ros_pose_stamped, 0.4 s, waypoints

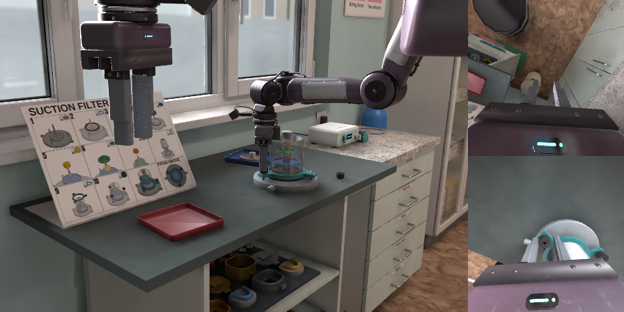R 497 -304 70, 0 0 -100, 27 -96 0, 32. L 401 496 326, 0 0 -100, 0 100 0, 30. Base. Camera 96 959 438, 35 -90 -25, -93 -36 1
right_pose: {position: {x: 0.4971, y: -0.3037, z: 0.0699}, orientation: {x: -0.990, y: -0.138, z: 0.001, w: 0.002}}
right_gripper: {position: 0.0322}
left_pose: {position: {x: 0.4014, y: 0.4958, z: 0.3261}, orientation: {x: -0.001, y: -1.000, z: 0.000, w: 0.001}}
left_gripper: {position: 0.0303}
base: {forward: 0.0000, left: 0.0000, turn_left: 0.000}

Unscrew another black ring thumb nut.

right_pose: {position: {x: 0.4987, y: -0.2994, z: 0.0809}, orientation: {x: -0.970, y: 0.243, z: 0.001, w: 0.002}}
left_pose: {position: {x: 0.4002, y: 0.4962, z: 0.3262}, orientation: {x: 0.000, y: -1.000, z: 0.001, w: 0.001}}
base: {forward: -0.0002, left: -0.0001, turn_left: 0.000}
